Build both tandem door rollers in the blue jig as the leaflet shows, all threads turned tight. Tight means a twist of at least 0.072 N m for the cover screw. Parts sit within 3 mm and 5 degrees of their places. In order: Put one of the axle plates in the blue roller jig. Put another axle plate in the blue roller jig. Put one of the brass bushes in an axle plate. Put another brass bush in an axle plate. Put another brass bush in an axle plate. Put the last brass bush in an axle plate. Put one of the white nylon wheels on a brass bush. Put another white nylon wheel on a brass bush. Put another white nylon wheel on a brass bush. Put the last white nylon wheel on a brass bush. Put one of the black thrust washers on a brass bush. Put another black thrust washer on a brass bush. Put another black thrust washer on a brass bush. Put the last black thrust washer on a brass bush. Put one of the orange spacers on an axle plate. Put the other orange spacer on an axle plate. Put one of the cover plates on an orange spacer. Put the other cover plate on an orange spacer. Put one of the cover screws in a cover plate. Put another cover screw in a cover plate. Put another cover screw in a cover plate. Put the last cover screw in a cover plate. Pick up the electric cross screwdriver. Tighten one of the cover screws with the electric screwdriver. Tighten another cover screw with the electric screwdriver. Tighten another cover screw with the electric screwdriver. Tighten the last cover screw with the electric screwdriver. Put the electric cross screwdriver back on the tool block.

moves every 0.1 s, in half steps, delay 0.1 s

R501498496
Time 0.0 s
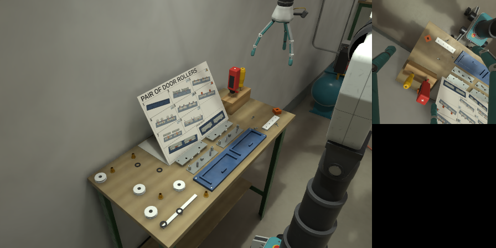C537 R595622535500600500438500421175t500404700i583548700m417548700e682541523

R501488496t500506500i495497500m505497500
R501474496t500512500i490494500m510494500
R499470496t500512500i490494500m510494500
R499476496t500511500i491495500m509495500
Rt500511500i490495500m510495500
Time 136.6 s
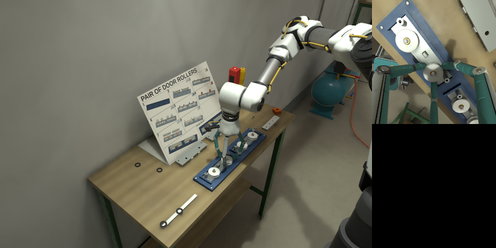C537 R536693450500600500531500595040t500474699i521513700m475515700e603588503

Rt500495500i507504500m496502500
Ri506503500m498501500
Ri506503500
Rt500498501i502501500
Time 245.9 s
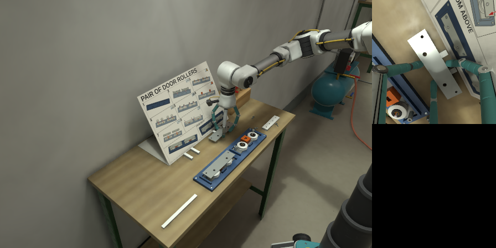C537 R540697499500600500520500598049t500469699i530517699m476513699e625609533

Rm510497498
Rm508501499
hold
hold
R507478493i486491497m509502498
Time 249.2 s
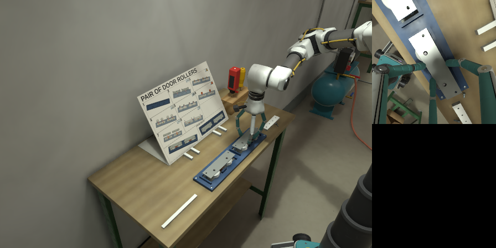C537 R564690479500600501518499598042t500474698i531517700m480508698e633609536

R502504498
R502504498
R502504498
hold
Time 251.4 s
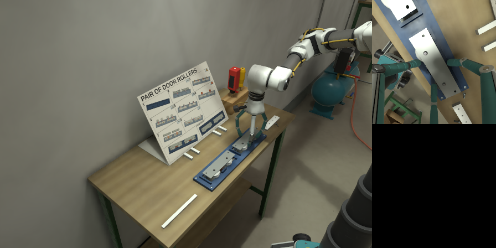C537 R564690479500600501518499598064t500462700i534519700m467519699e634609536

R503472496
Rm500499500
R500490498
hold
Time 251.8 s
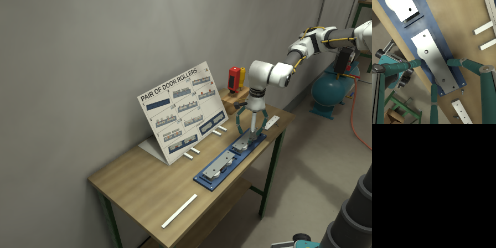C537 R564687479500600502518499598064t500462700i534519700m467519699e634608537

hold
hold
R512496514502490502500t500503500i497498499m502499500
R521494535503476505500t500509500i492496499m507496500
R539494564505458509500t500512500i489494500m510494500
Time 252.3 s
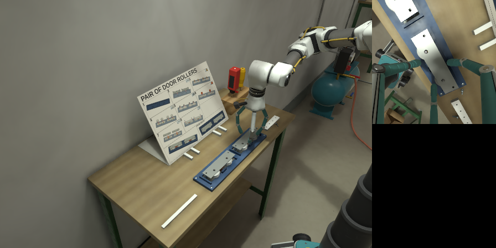C537 R564687479500600502517498599063t500462700i533519700m467519699e634607537

R550492588506444511500t500512500i490494500m510494500
R559490606506432513500t500512500i490494500m510494500
R564490616506426513500t500511500i490494500m510494500
R564490616506426513500t500504499i495498499m504498499
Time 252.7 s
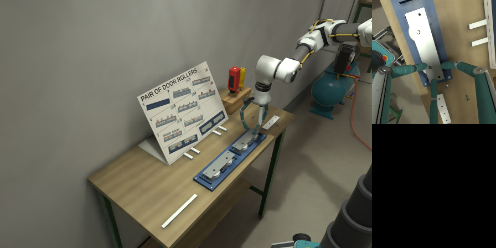C537 R570686491494600504491496600033t500478700i520511699m479512699e647600543

R561492608506430513500t500508498i490495497m510495497
R547506582507446509500t500501500i498499500m502499500
R531518553505464507500t500503500i497498500m503498500
R516518527t500498501i503501502m498501502
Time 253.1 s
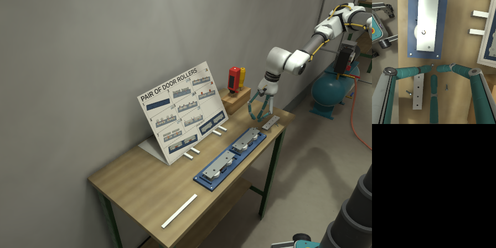C537 R579685508486599503456491590012t500487698i510506698m489506698e666586548

R506512511
R504504503500496500500
hold
hold
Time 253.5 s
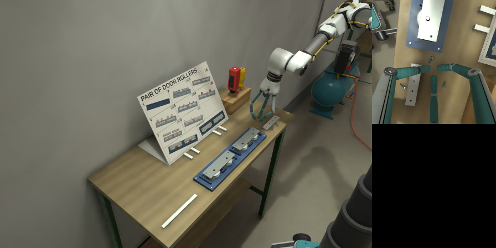C537 R581688512484599503449490585017t500486699i513507699m487508700e669584548

hold
R495510491
R492524483
R487538476
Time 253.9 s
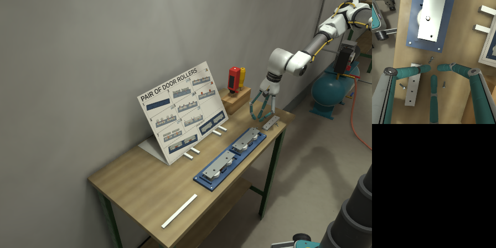C537 R581689512484599502449490585017t500486699i513507700m487508700e669584548

R486544474500502500500e472528496
R491542480
R496536487
R499526494
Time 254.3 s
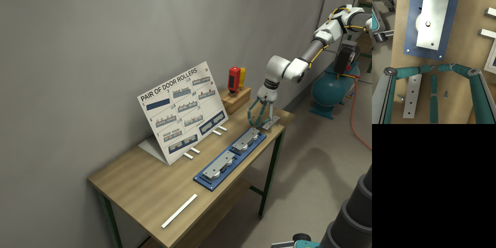C537 R578695508485599502449490586017t500486699i513507700m487508700e665589547

R501518496
hold
hold
hold
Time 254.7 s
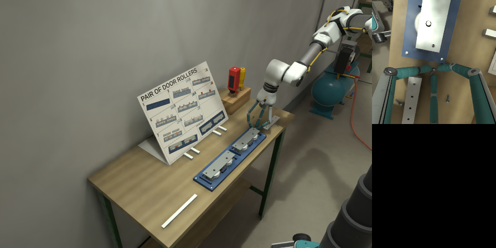C537 R578698508485599502450490586017t500486699i513507700m487508700e663591547

Rt500502500i497499500m503498500
Rt500504500i496498500m505497500
Ri495498500
Rt500504500i496497500m504497500
R502498498t500504501i496497500m504497500
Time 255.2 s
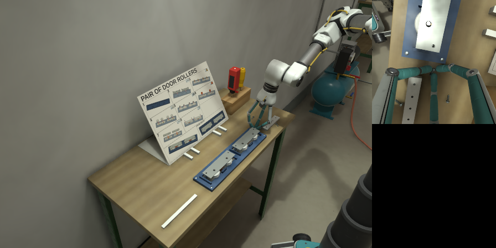C537 R578698508485599502450490586009t500489699i509506700m491505700e663591547

Ri500499500m504497500
Rt500501500i497498499m503498499
Rt500501498i495498498m503498498
Rm502499498
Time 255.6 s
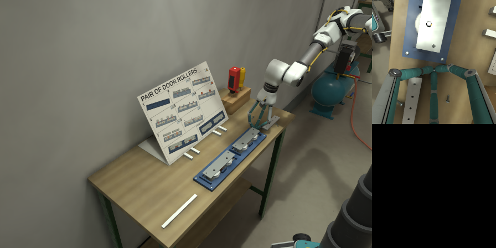C537 R578698508484599502449490586004t500491700i509505700m494504700e663591547

Rt500502499
R501498496
hold
hold
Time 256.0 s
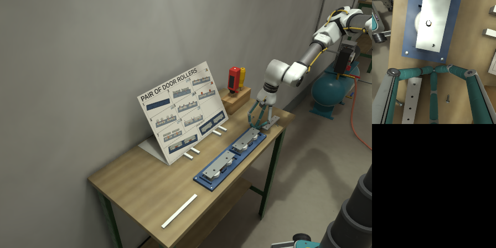C537 R578699508484599502450490586004t500491699i507505700m493503699e663591547

hold
Ri497497498m503500499
hold
hold
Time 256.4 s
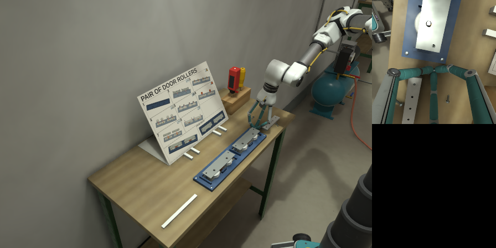C537 R578699508485599502450490586003t500492699i507504700m493503699e663591547

hold
R502498498
R502498502499508496500
R501498506497516490500
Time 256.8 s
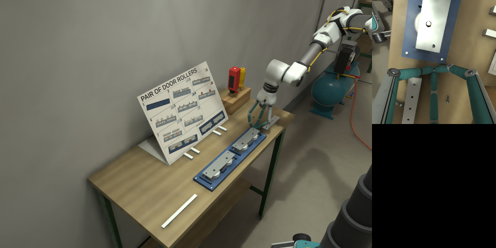C537 R578699508485599502450490586003t500492699i508504699m494504699e663591547

R499498510496522483500
R498498512495526481500
R498496512495526481500
R500498512497524481500
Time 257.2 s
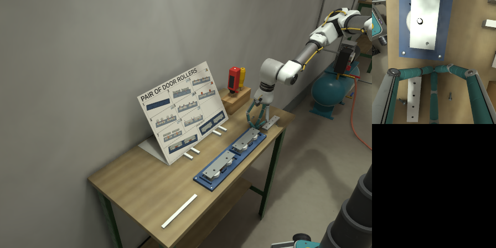C537 R578699510493600501459496591003t500492699i508504699m494504699e661592546

R501498508498518488500
hold
Ri496498499m501500500
hold
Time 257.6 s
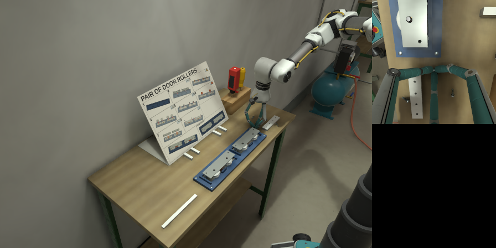C537 R579699511499600500468500595003t500491699i508504699m494504699e658593546

hold
hold
Rt500501500i498499500m501500500
Rt500501500i501500500m501500500
Rt500499500m499500500
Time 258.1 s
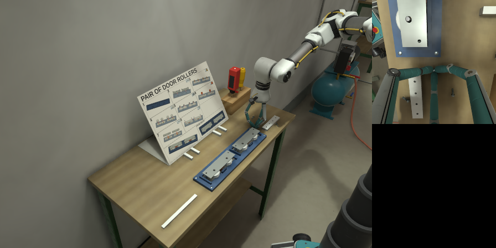C537 R579699511499600500468500595004t500491699i507504699m494504699e658593546

Rt500498500i501501500m498501500
Rt500497500i502501500m497502500
Rt500497500i503502500m497502500
Ri504502500m497502500
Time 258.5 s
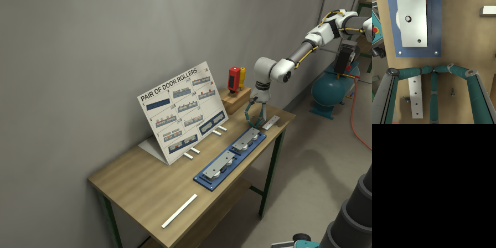C537 R579699511499600500468500595008t500489699i509505699m492505699e658593546

hold
Rt500499500i501501500
hold
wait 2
R511482495502494498500t500495500i505503500m495503500
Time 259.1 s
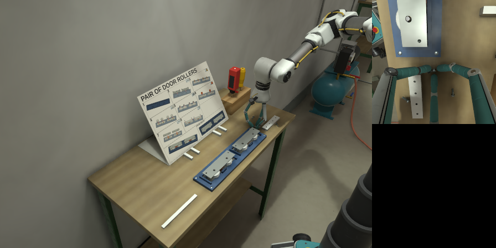C537 R579699511499600500468500595014t500486699i512507699m489507699e658593546

R523466493502484498500t500493500i506504500m493504500
R552458489505462497500t500494500
R581460485507442497500t500497500i503501500
R602466480509428495500
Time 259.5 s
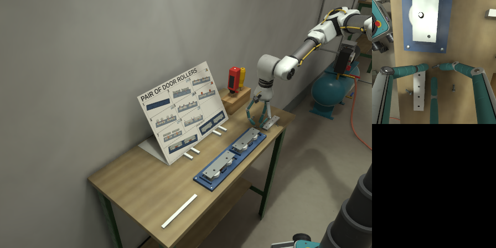C537 R583695511500600502458499591028t500479699i518511699m482511699e660591547

R608470479509424495500
R592484481507434495500
R567496485505452497500
R540502490502470498500
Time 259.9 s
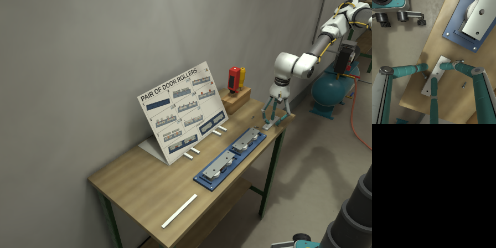C537 R598691508501600506427496568030t500479699i519510699m482511699e669584548

hold
hold
hold
hold
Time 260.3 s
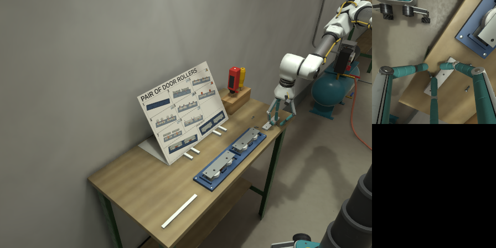C537 R602691508501600507421496561030t500479699i519510699m482511699e672582548

R502514498497500506500
R504528501496500512500
R504534501496500512500
R504530499
R504522499
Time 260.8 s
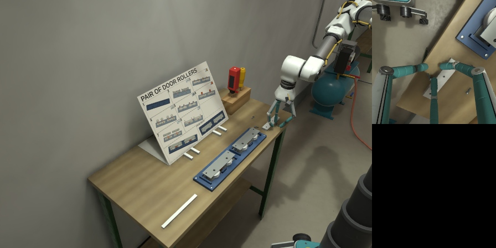C537 R602695508497600506421494561030t500479699i519510699m482511699e673582547

R504514499
R506506503500500502500
R510502503
R511500506
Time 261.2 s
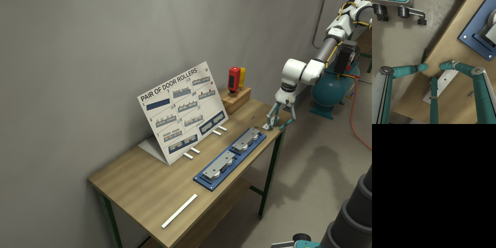C537 R602698508495600505421493561030t500479699i519510699m482511699e674582547

R514498504
R514498504
R514498504498500498500
R514498504496500497500
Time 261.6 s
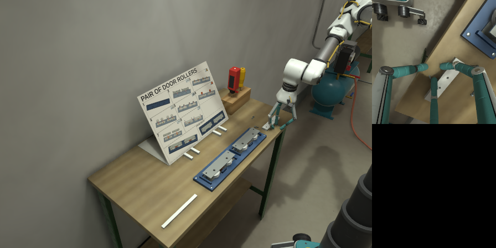C537 R604698509495600505421493561030t500479699i519510699m482511699e675581547

R512498502495500495500
R512500502495500493500
R512500500493500491500
hold
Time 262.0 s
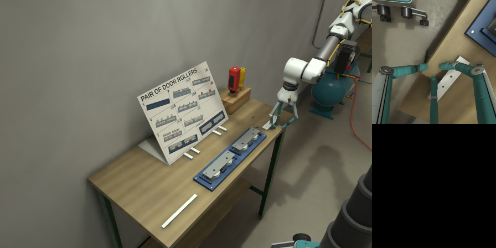C537 R606698510497600502421496561029t500479699i519510699m482511699e676579547

hold
hold
Rm499500501
hold
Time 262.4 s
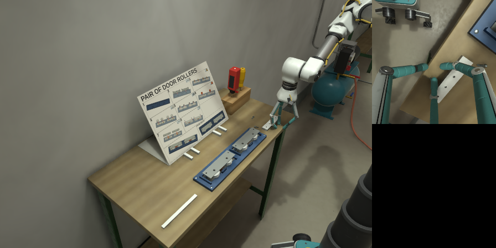C537 R607698510500600500421500561029t500479699i519510699m482511699e676579547

hold
Rm498500500
R500498500
R499498504
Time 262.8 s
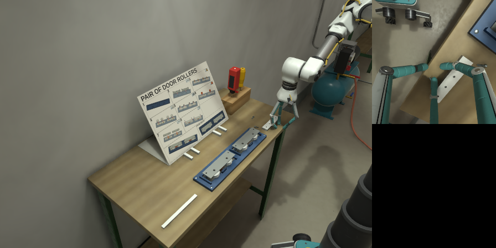C537 R607698510500600500421500561029t500479699i519510699m482511700e676579547

R499498506
R503498508m501500500
R506498511
R510498514
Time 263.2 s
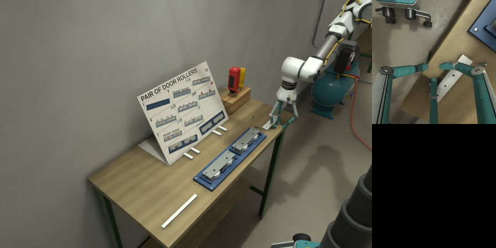C537 R607698511500600500421500561030t500479699i519510699m481511700e676579547

R514498514
R518498517
R518498517
R520498517
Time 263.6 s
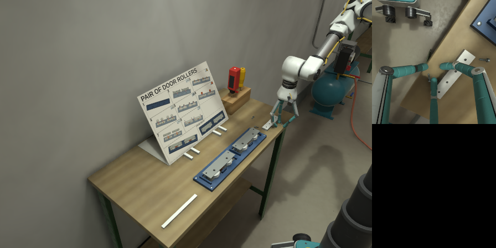C537 R608698514500600500421500561030t500479699i519510699m481511700e678577547

R518498519
R519496519
R519496519
R518496517
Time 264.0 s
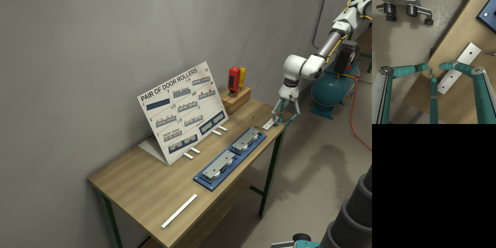C537 R611699517500600500421500561030t500479699i519510699m481511700e680574547

R518498517
R516498514
R514498512
R513498510
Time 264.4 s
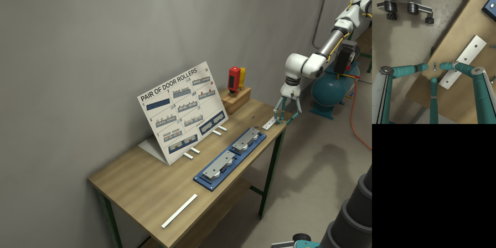C537 R614698520500600500421500561030t500479699i519510699m481511700e682571547

R509498507
R508498503
R502496498
R499494494
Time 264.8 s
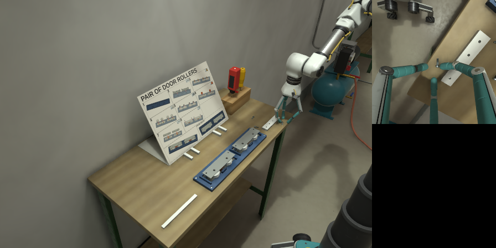C537 R615698522500600500421500561030t500479699i519510699m481511700e683570546

R494484489
R488472484
R488468484
R492474487
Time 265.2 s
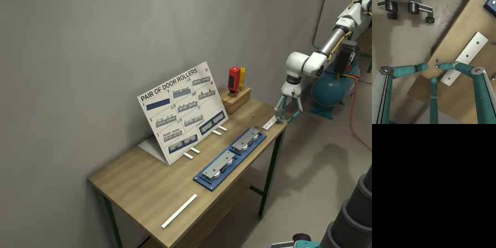C537 R614697521500600500421500561030t500479699i519510699m481511700e683570546

hold
hold
hold
hold
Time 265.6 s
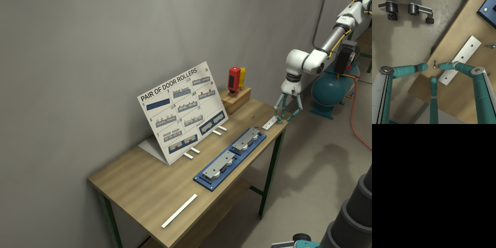C537 R613694519500600500421500561030t500479699i519510699m481511700e683569546

R500484512500504500500t500502500i497499500m502499500
R497470532500510500500t500504500i496498500m504498500e521482495
R493458566498524500500t500504500i496498500m504498500
R487454593498540502500t500504500i496498500m504498500
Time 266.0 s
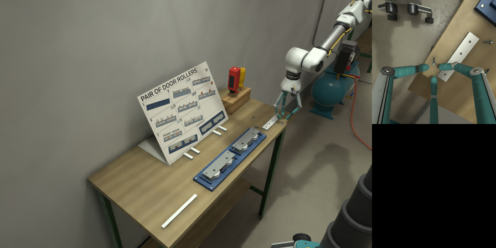C537 R613692522500600500423500564024t500482699i516509699m484509699e684568546

R483454615496552501500t500504499i495497498m505497498
R479452628496560501500t500501500i499499500m501499500
R477452632496562501500t500502499i497498499m503498499
R475452634495564503500t500506499i493496498m507496498
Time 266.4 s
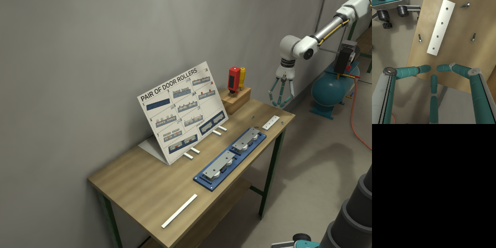C537 R610685540499600498442501582016t500485699i512507699m488507699e688564545

R469456633495562503500t500501500i499500500m501499500
R461462632497562504500t500498501i504502501m497502501
R451470628498560502500i505503502m495503502
R443478627498560502500t500498501
